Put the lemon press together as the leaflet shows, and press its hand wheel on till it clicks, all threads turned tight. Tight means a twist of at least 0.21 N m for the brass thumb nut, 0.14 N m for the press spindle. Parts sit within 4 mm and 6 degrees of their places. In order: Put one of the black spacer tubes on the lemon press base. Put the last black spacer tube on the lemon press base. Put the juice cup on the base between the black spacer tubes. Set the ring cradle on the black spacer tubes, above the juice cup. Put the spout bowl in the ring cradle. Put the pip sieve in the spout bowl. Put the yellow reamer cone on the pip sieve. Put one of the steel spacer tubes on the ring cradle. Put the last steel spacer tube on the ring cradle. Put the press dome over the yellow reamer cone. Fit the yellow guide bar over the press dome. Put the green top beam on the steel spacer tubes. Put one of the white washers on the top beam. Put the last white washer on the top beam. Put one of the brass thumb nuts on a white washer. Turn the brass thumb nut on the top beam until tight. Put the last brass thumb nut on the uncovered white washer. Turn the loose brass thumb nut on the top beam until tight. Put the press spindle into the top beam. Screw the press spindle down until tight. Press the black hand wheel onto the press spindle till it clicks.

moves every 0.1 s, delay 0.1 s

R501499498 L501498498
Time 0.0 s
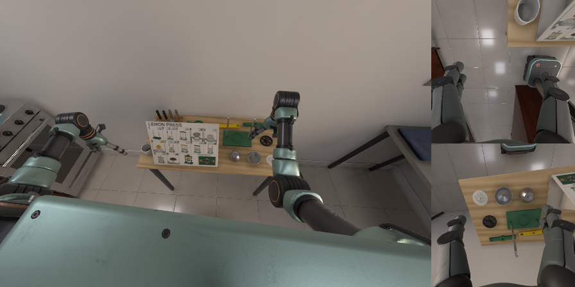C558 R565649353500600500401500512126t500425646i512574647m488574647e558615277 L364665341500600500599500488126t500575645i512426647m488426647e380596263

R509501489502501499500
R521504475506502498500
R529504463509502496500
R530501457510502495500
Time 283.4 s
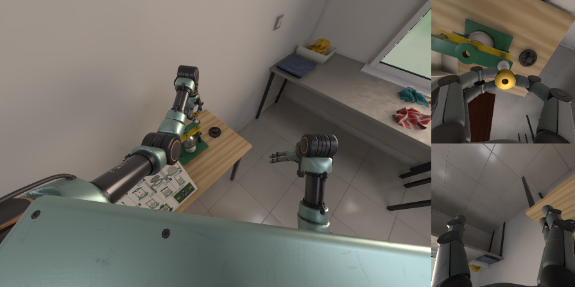C558 R583645320514596526401511513126t500425646i512574647m488574647e572629236 L474646383500600500552500586022t500524630i512484631m488486631e459598306

hold
L500499499
hold
hold
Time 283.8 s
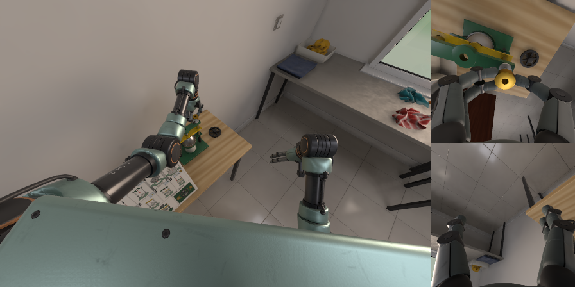C558 R583645320515596526401512513126t500425646i512574647m488574647e572630236 L474648383500600500553500585022t500524630i512484631m488486631e459600305

hold
hold
L500499499
hold
L500498499
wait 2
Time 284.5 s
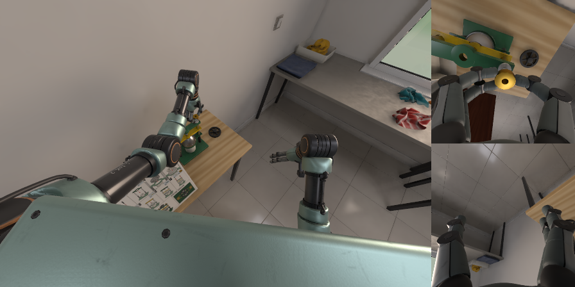C558 R583645320514596526401512513126t500425646i512574647m488574647e572630236 L474648383500600500553500585022t500524630i512484631m488486631e459600305

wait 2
L499500499
L499501499
L499502498
L499504498
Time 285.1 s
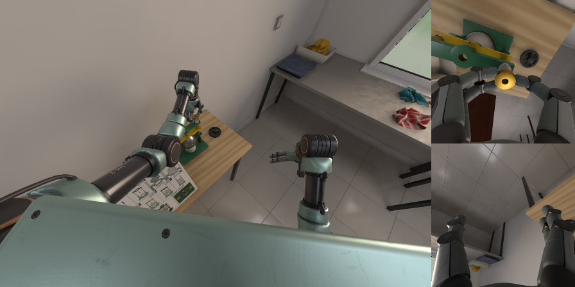C558 R583645320514596526401512513126t500425646i512574647m488574647e572630236 L474649383500600500553500585022t500524630i512484631m488486631e459600305

L499504499
L500504499
L500504499
L500504498t500491497i500508496m500507496
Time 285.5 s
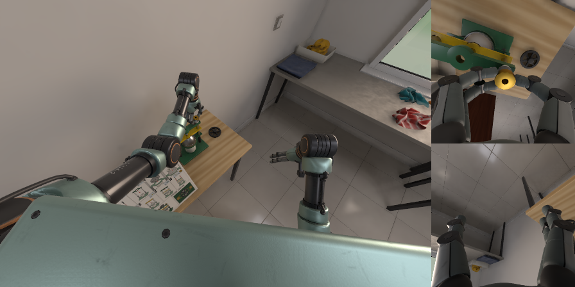C558 R583645320514596526401512513126t500425646i512574647m488574647e572630236 L474651383500600500553500585022t500524630i512484631m488486631e459600305

L499504498
L499503499
hold
L500498499
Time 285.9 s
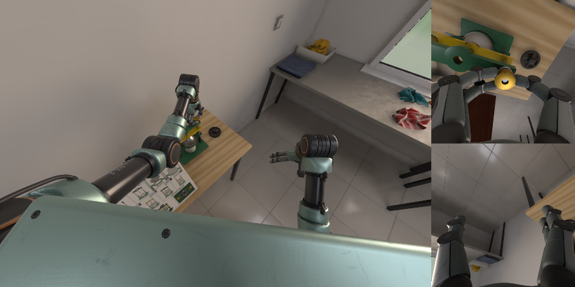C558 R583645320514596526401512513126t500425646i512574647m488574647e572630236 L474653383500600500553500585022t500524630i512485630m488486630e459600305

hold
L500499499
hold
hold
hold
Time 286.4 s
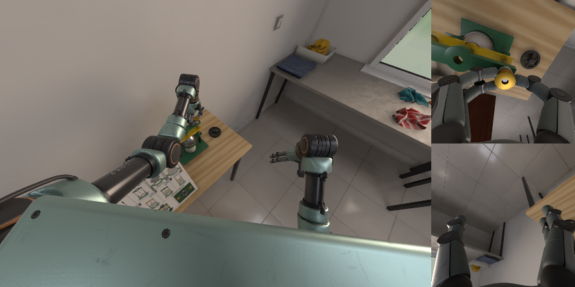C558 R583645320515596526401512513126t500425646i512574647m488574647e572630236 L474652383500600500553500585022t500524630i512485631m488486630e459600305

L499499499499514500500
L499499499500529500500
L499499500500542500500t500491496
L499499500500550500500
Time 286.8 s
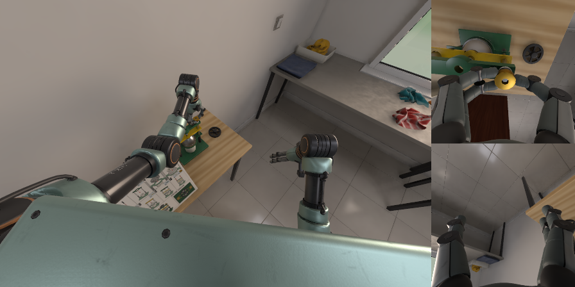C558 R583645320514596526401512513126t500425646i512574647m488574647e572630236 L474652383500600500575500566022t500524630i512485631m488486630e459600305

L499499500500554500500
L499499500500555500500
L499499500500556500500
L500499500500555500500
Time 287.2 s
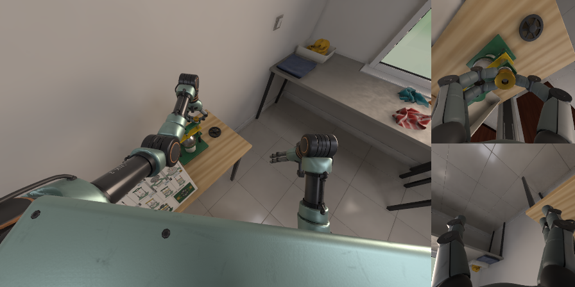C558 R583645320515596526401512513126t500425646i512574647m488574647e572630236 L473653384500600500600500492022t500524630i512485631m488486630e458600305

L500499500500556500500
L500499500500555500500
L501499500500555499500
L501499500500556499500
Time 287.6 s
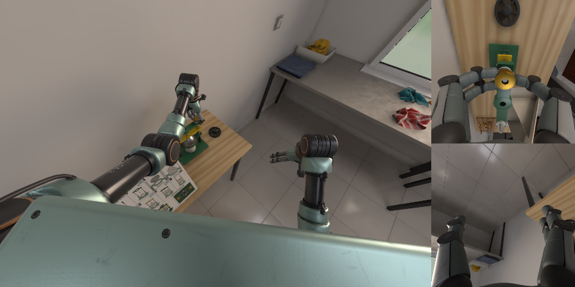C558 R583645320514596526401512513126t500425646i512574647m488574647e572630236 L473653384500600500560500420022t500524630i512485631m488486630e458599306

L501499499500555500500
L501499499501555500500
L501499499500554500500
L501499498500555500500
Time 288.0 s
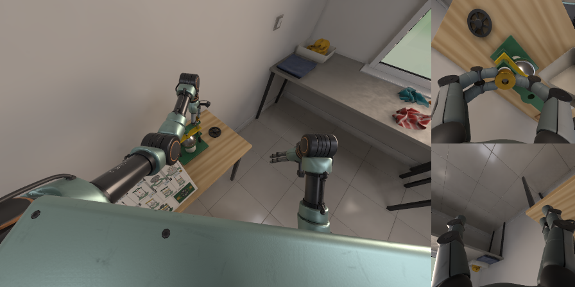C558 R583645320515596526401512513126t500425646i512574647m488574647e572630236 L474653384500600500481500402022t500524630i512485631m488486630e459599306

L501499498500555500500
L501499498500554500500
L501499498500555500500
L500499497500556499500
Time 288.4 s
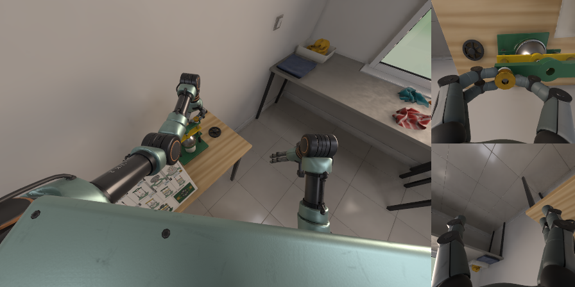C558 R583645320515596526401512513126t500425646i512574647m488574647e572630236 L474653384500600500415500448022t500524630i512485631m488486630e459598306

L500499497500555499500
L500499497500555500500
L499499497501555500500
L499499498500554500500
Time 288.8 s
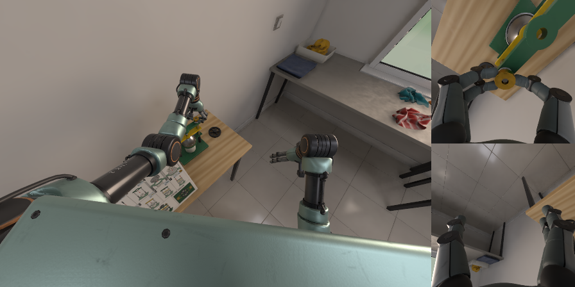C558 R583645320514596526401512513126t500425646i512574647m488574647e572630236 L475653383500600500404500527022t500524630i512485631m488486630e459599305

L499499498500556500500
L499499498500555500500
L498499498500555500500
L498499498500552500500
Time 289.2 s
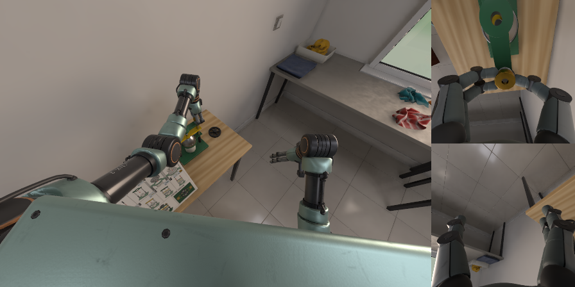C558 R583645320514596526401512513126t500425646i512574647m488574647e572630236 L474653383500600500456500590022t500524630i512485631m488486630e459600305

L499499499500532499500
L499499499500512500500
hold
hold
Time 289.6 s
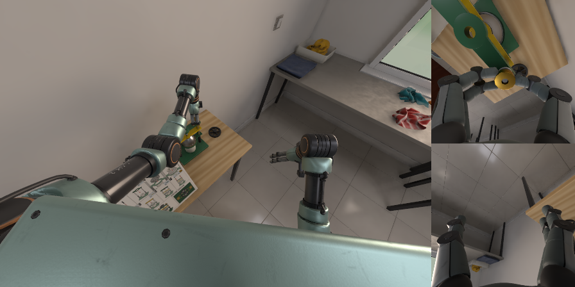C558 R583645320515596526401512513126t500425646i512574647m488574647e572630236 L474653383500600500494500600022t500524630i512485631m488486630e459600305

L500499499500504499500t500493497i500507497m500505498
L499499499500507499500t500498499i500502499m500502499
L499499500500499500500t500501500i500499500m500499500
L499499501500486500500t500502500i500498500m500498500
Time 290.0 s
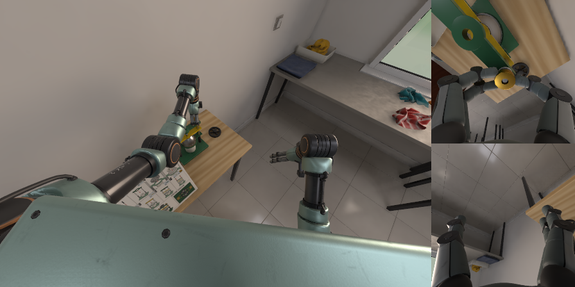C558 R583645320515596526401512513126t500425646i512574647m488574647e572630236 L474653383501600500499500600023t500525630i512484631m488486630e459600305

L499499501500468500500t500503500i500497500m500497500
L499499500500453500500t500504500i500496500m500497500
L499499500500446500500t500504499i500492499m500491499
L499499499500446500500t500500499i500494500m500491499
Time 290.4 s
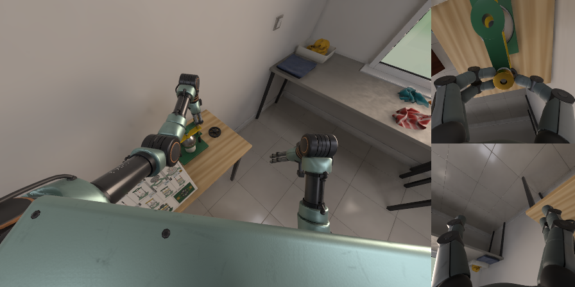C558 R583645320514596526401511513126t500425646i512574647m488574647e572630236 L474653384500600500448500585031t500528630i512480631m488481631e459600305

L499499499500446500500t500498500
L500499498500445500500m500498500
L500498498500446500500t500498500m500501500
L500499498500447500500
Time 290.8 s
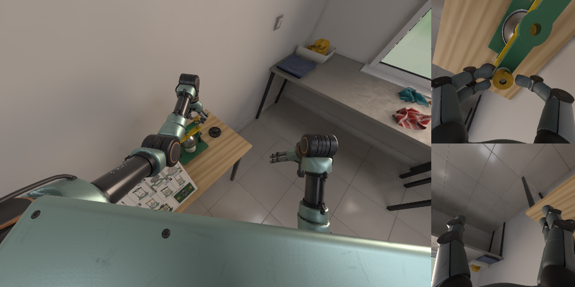C558 R583645320514596526401512513126t500425646i512574647m488574647e572630236 L474653384500600500402500520036t500527630i512475631m488473630e459600305

L500499499500445500500
L499499499500446500500
L499499499500445500500
L499499498500447500500
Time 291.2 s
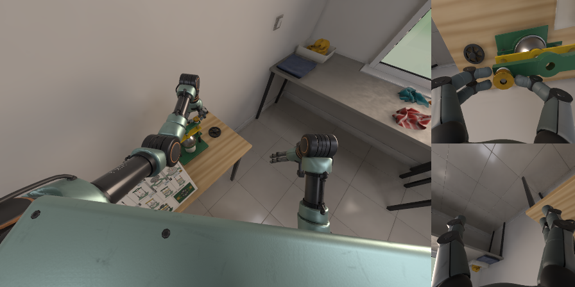C558 R583645320514596526401512513126t500425646i512574647m488574647e572630236 L474653384500600500419500442034t500526629i512475631m488475630e459600305

L500499498500446499500
L500499499500446499500
L499499499500446500500
L499498499500446500500
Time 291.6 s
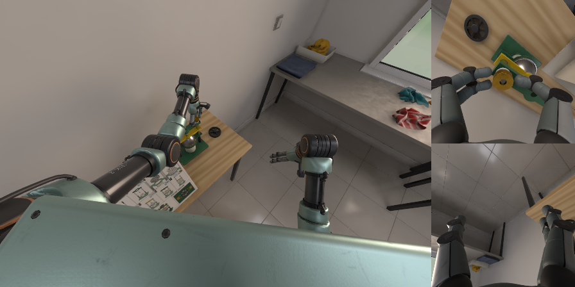C558 R583645320514596526401512513126t500425646i512574647m488574647e572630236 L474653384501600500488500401034t500526629i512475631m488475630e459600305

L500499498500446500500
L500499498500445500500
L500499499500445500500
L499499499500445500500
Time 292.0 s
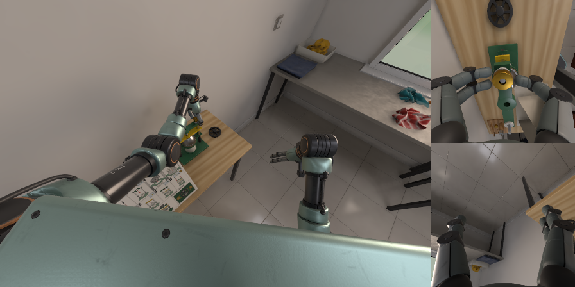C558 R583645320515596526401512513126t500425646i512574647m488574647e572630236 L474653383500600500565500424034t500526629i512475631m488475630e459600305

L499499499500446500500
L499499499500446500500
L499498499500447500500
L500498498500445500500
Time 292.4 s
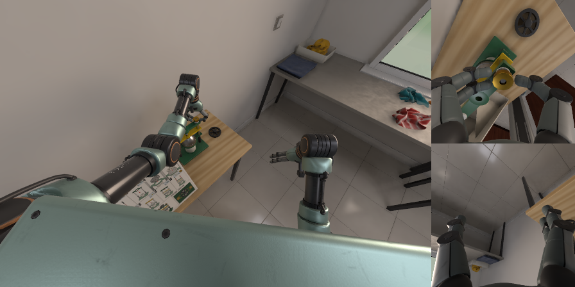C558 R583645320514596526401512513126t500425646i512574647m488574647e572630236 L474653384500600500600500495034t500526629i512475631m488475630e459599305

L500499498500446500500
L500500498500447500500
L499499499500445500500
L499499499500450500500
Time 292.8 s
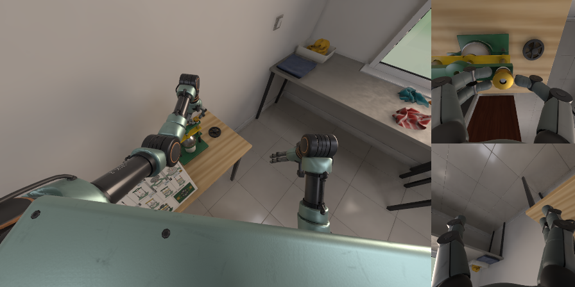C558 R583645320514596526401512513126t500425646i512574647m488574647e572630236 L474653383500600500572500570034t500526629i512475631m488475630e459600305

L499499499500468500500
L500499499500489500500
hold
hold
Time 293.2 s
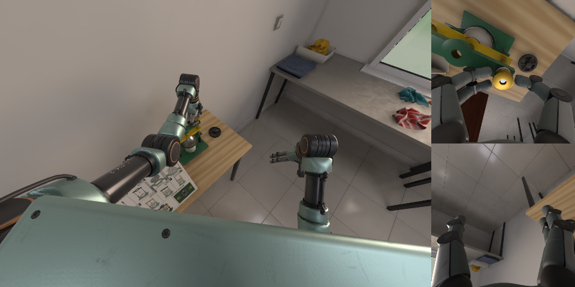C558 R583645320514596526401512513126t500425646i512574647m488574647e572630236 L474653384500600500540500592034t500526629i512475631m488475630e459599305

Lt500496500i500504500m500504500
L499498498500501500500i500505500m500505500
L499498498500502500500t500496500i500505500
L499499499500503500500t500497500i500505500m500505500
L499500499500505500500t500502500i500505500m500505500
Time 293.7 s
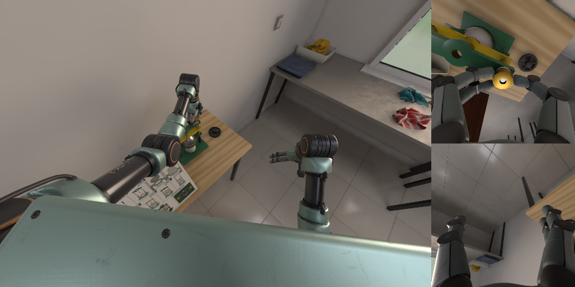C558 R583645320514596526401512513126t500425646i512574647m488574647e572630236 L474653384500600500541500591027t500523630i512479631m488479630e459599305

L499499498500508500500i500505500m500502500
L500499498500517500500t500499499i500501499
L500499499501527500500t500494498i500502498m500502499
L500499499501537499500t500491496i500504497m500505497
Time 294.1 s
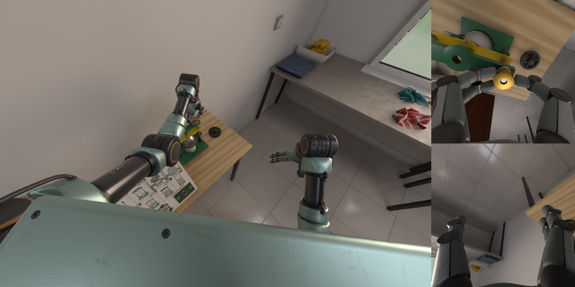C558 R583645320515596526401512513126t500425646i512574647m488574647e572630236 L474653384500600500555500584026t500525630i512482631m488481631e459599306

L500499499500546500500i500506497
L499499499500551500500t500495498i500506498m500504499
L499499499500552500500t500495498
L499499499500552500500t500494498i500507498m500504499
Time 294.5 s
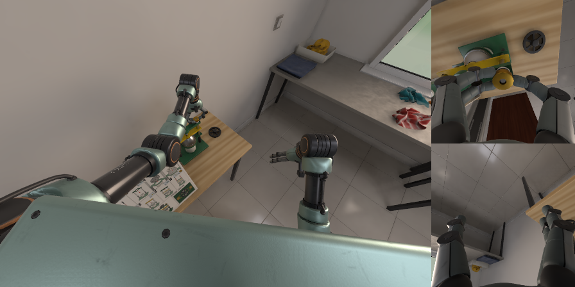C558 R583645320514596526401512513126t500425646i512574647m488574647e572630236 L474653383500600500594500533023t500522629i512481631m488482630e459600305

L500499499500553500500t500493497i500508497m500505498
L500499499500553500500
L500499499501552499500
L500499499500552499500
